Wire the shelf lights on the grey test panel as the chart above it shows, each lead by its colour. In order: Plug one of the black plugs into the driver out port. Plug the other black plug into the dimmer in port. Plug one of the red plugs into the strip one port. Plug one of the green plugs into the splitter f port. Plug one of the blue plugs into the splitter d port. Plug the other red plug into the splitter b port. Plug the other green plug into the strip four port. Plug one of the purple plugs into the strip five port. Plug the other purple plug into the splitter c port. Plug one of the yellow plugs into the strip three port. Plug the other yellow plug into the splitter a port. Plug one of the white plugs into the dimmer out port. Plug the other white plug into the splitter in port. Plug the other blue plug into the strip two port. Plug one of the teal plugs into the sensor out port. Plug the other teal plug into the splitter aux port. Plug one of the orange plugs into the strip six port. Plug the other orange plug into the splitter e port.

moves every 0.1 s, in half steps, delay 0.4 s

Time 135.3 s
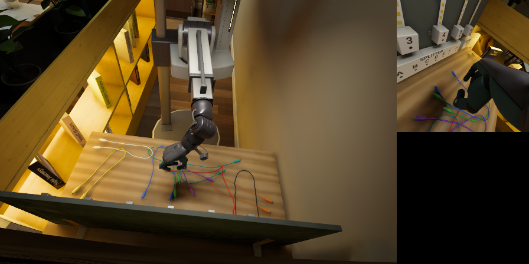C554 R493683334504598480402500481008t517529604i518567605m507536587r492531578l482532570e516634377

R504544493484514499500
R507556492480520497500
R507564492477524499500
R505566491477522499500
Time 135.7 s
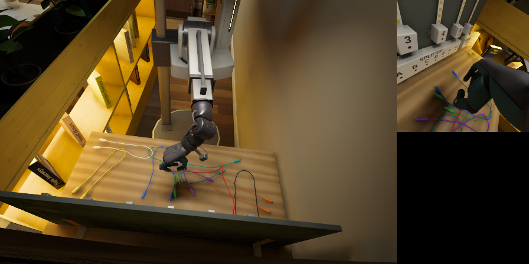C554 R493686333504597477401500484008t517529604i518567605m507536587r492531578l482532570e516636377

R505562491479520499500
R504554487485514499500
R501546484492508499500
R498532487
